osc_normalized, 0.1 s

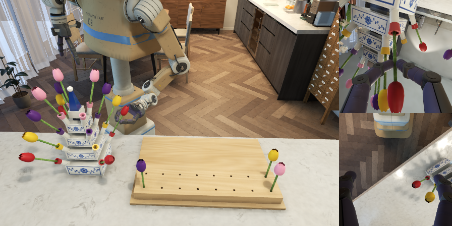R 282 37 340, 0 0 -100, 0 100 0, 126, tips 0 -74 146, 0 74 147. L 260 333 134, 95 29 13, -24 92 -29, 1, tips 0 8 146, 0 -9 147. Base. Camera 678 1019 714, -59 -57 -57, -69 73 0

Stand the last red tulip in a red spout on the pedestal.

[0.000, 0.000, 0.000, 0.000, 0.000, 0.000, -1.00, 0.000, 0.000, 0.000, 0.000, 0.000, 0.000, 0.000, 0.000, 0.000, 0.000, 0.000, 0.000, 1.00, 0.000, 0.000, 0.000, 0.000, 0.000, 0.000, 0.000, 0.000, 0.000]
